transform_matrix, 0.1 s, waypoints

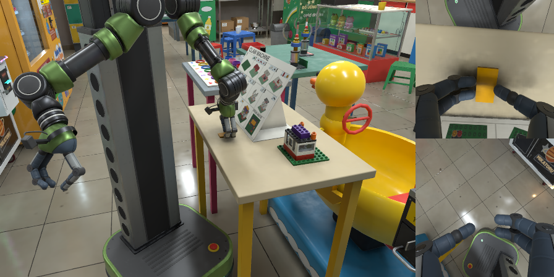R 188 -381 120, 25 -34 -91, -86 -51 -4, 30, tips 0 -24 130, 12 23 131, -12 23 131. L 113 258 3, 0 0 -100, -88 48 0, 27, tips 0 23 129, 12 -22 130, -12 -22 130. Base. Camera 861 -494 542, -67 58 -46, 67 74 -3
right matrix: 0.448 -0.860 0.246 0.188 -0.789 -0.509 -0.345 -0.381 0.421 -0.039 -0.906 0.120; gripper: 0.030; thumb: 0.000 -0.024 0.130; index: 0.012 0.023 0.131; middle: -0.012 0.023 0.131
left matrix: -0.484 -0.875 0.003 0.113 -0.875 0.484 0.001 0.258 -0.002 -0.002 -1.000 0.003; gripper: 0.027; thumb: 0.000 0.023 0.129; index: 0.012 -0.022 0.130; middle: -0.012 -0.022 0.130
base: 0.000 0.000 0.000

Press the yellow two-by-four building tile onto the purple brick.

right matrix: 0.446 -0.861 0.244 0.188 -0.793 -0.506 -0.340 -0.381 0.416 -0.042 -0.908 0.120
left matrix: -0.484 -0.875 0.003 0.113 -0.875 0.484 0.001 0.258 -0.002 -0.003 -1.000 0.002; gripper: 0.022; index: 0.012 -0.016 0.130; middle: -0.012 -0.016 0.130
